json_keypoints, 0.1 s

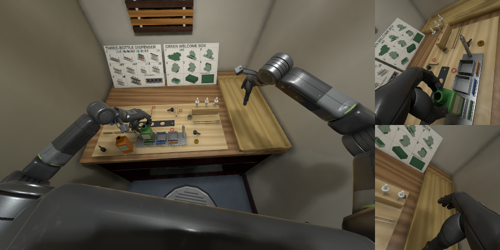R 569 -195 273, 0 0 -100, 100 -5 0, 96, tips 15 -12 123, 21 106 124, 4 106 125, -13 107 122, -28 104 102. L 389 288 150, 0 -3 -100, -84 54 -2, 39, tips 15 -19 125, 24 -73 125, 6 -73 125, -10 -42 60, -21 -40 55. Base. Camera 64 11 690, 56 8 -82, 15 -99 0
{"right": {"points": [569.4, -194.3, 393.1, 511.5, -191.5, 273.0, 627.3, -197.6, 273.1], "thumb": [15.0, -12.0, 123.1], "index": [21.1, 105.6, 124.2], "middle": [4.0, 106.3, 125.3], "ring": [-12.5, 106.7, 121.6], "little": [-28.1, 104.4, 102.2]}, "left": {"points": [389.3, 291.6, 269.5, 364.6, 304.4, 149.1, 414.4, 272.1, 150.0], "thumb": [14.6, -18.7, 124.5], "index": [23.9, -73.5, 125.4], "middle": [6.0, -72.7, 125.4], "ring": [-9.7, -41.5, 59.9], "little": [-21.5, -39.7, 54.7]}, "base": [0.0, 0.0, 0.000]}

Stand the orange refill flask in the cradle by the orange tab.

{"right": {"points": [569.4, -194.4, 393.0, 511.5, -191.4, 273.0, 627.3, -197.6, 273.1], "thumb": [14.9, -12.0, 123.1]}, "left": {"points": [389.3, 291.5, 269.5, 363.9, 304.7, 149.1, 414.9, 271.7, 150.1], "thumb": [14.7, -18.2, 124.5], "index": [23.8, -74.7, 125.2], "middle": [6.0, -74.0, 125.4], "ring": [-9.7, -41.2, 64.1], "little": [-21.1, -39.5, 57.6]}, "base": [0.0, -0.1, 0.000]}
